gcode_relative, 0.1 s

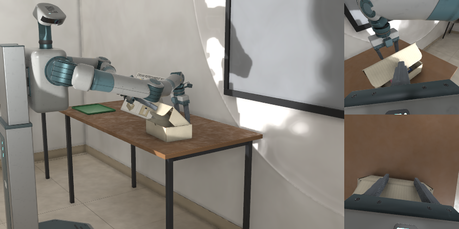R 796 -64 72, 17 0 -99, 1 -100 0, 90. L 620 -52 170, 75 -42 -50, -49 -87 0, 0. Base. Camera -472 -2203 652, 48 85 -21, 87 -49 0

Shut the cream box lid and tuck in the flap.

T1 G91 G1 X0.0 Y0.0 Z0.0 A0.0 B0.0 C0.0 S90.4
T2 G91 G1 X3.1 Y0.5 Z-5.4 A0.0 B0.0 C0.0 S0.2
